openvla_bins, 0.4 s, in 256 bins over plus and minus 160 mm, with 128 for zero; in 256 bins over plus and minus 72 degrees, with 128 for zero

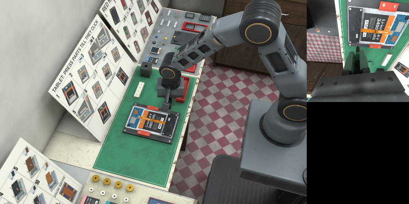R 63 -6 1268, 1 60 80, -100 0 2, 13. Base. Camera 1121, -1 -60 -80

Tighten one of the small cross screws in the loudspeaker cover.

129 131 132 128 147 154 19 128 128 128
